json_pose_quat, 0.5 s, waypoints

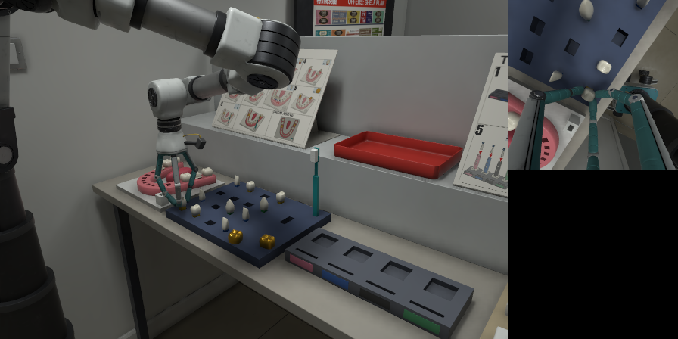R 349 -205 27, 0 -1 -100, -91 41 0, 18, tips 0 -26 200, 8 5 199, -9 5 199. Base. Camera -445 -721 466, 88 32 -36, 33 -94 -3
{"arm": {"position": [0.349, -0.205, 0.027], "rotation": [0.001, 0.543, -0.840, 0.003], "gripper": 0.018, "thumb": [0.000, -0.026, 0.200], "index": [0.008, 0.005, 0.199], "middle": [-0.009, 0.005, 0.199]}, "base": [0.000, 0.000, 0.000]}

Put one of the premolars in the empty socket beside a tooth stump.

{"arm": {"position": [0.383, -0.167, 0.099], "rotation": [0.000, 0.398, -0.917, 0.001], "gripper": 0.003, "thumb": [0.000, -0.019, 0.199], "index": [0.003, 0.001, 0.197], "middle": [-0.004, -0.001, 0.197]}}
